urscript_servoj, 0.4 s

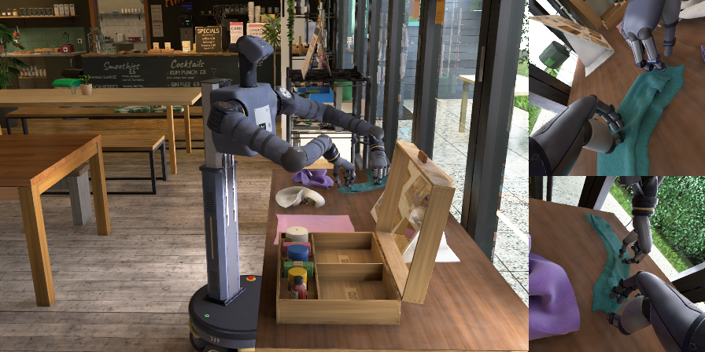R joints 68 6 -93 102 38 -66 54, 417 160 36, 0 0 -100, 65 76 1, 22, tips 14 28 124, 26 65 127, 5 65 126, -10 40 64, -22 39 57. L joints 46 64 -59 94 96 -52 -42, 516 300 18, 0 0 -100, -52 85 0, 4, tips 15 -37 123, 23 -57 125, 6 -57 125, -10 -41 60, -22 -40 54. Torso joints 683. Base. Camera 1181 -1864 743, -47 83 -30, 87 49 -2
servoj([1.1926, 0.1048, -1.6221, 1.7813, 0.6686, -1.1441, 0.9465]) # right
rq_move(198) # right
set_thumb([0.014, 0.028, 0.124]) # right
set_index([0.026, 0.065, 0.127]) # right
set_middle([0.005, 0.065, 0.126]) # right
set_ring([-0.010, 0.040, 0.064]) # right
set_little([-0.022, 0.039, 0.057]) # right
servoj([0.8069, 1.1250, -1.0254, 1.6484, 1.6742, -0.9124, -0.7336]) # left
rq_move(243) # left
set_thumb([0.015, -0.037, 0.123]) # left
set_index([0.023, -0.057, 0.125]) # left
set_middle([0.006, -0.057, 0.125]) # left
set_ring([-0.010, -0.041, 0.060]) # left
set_little([-0.022, -0.040, 0.054]) # left
set_torso([0.683])
set_base([0.000, 0.000, 0.0000])

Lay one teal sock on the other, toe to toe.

servoj([1.2620, 0.0902, -1.5912, 1.7766, 0.7634, -1.1484, 0.9010]) # right
rq_move(144) # right
set_thumb([0.015, 0.018, 0.124]) # right
set_index([0.024, 0.075, 0.126]) # right
set_middle([0.006, 0.075, 0.126]) # right
set_ring([-0.010, 0.040, 0.066]) # right
set_little([-0.022, 0.040, 0.059]) # right
rq_move(239) # left
set_thumb([0.015, -0.036, 0.124]) # left
set_index([0.024, -0.058, 0.126]) # left
set_ring([-0.010, -0.041, 0.064]) # left
set_little([-0.021, -0.040, 0.058]) # left
set_base([0.000, 0.000, -0.0001])
